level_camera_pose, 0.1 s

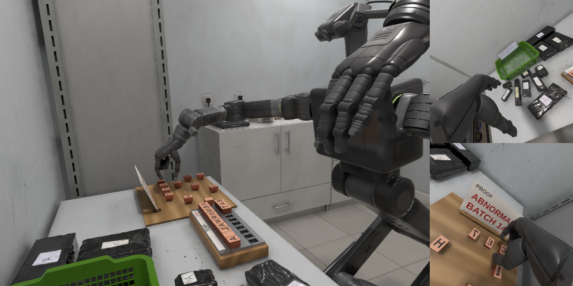R -191 331 1003, 0 100 0, -95 0 -31, 23, tips 15 20 124, 15 74 125, 6 43 74, -10 40 66, -21 39 60. L 186 78 365, 0 100 0, 92 0 38, 96, tips 15 12 123, 21 -106 124, 4 -106 125, -13 -107 122, -28 -104 102. Base. Camera 415, -1 21 98, 100 5 0
R452583501500600500405500469023t500500500i500500500m500500500r500500500l500500500 L546520341500600500592500538096t500500500i500500500m500500500r500500500l500500500 B500500500

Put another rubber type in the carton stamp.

R446587508500600500405500469023m500500499
